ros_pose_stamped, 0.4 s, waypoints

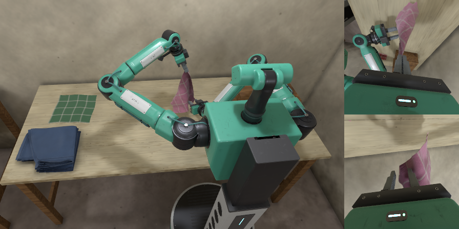R 499 110 160, 90 23 -37, -25 97 0, 34. L 523 169 391, -1 -43 -90, 100 -1 -1, 2. Base. Camera -503 401 1169, 67 -11 -74, -12 -99 3
right_pose: {position: {x: 0.4990, y: 0.1103, z: 0.1603}, orientation: {x: -0.106, y: 0.822, z: 0.069, w: 0.556}}
right_gripper: {position: 0.0344}
left_pose: {position: {x: 0.5228, y: 0.1690, z: 0.3914}, orientation: {x: 0.692, y: 0.688, z: -0.158, w: 0.152}}
left_gripper: {position: 0.0016}
base: {forward: 0.0000, left: 0.0000, turn_left: 0.000}

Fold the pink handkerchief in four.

right_pose: {position: {x: 0.5106, y: 0.1148, z: 0.1540}, orientation: {x: -0.106, y: 0.822, z: 0.069, w: 0.556}}
left_pose: {position: {x: 0.5227, y: 0.1690, z: 0.3915}, orientation: {x: 0.691, y: 0.689, z: -0.158, w: 0.151}}
left_gripper: {position: 0.0003}
base: {forward: 0.0001, left: 0.0002, turn_left: 0.000}
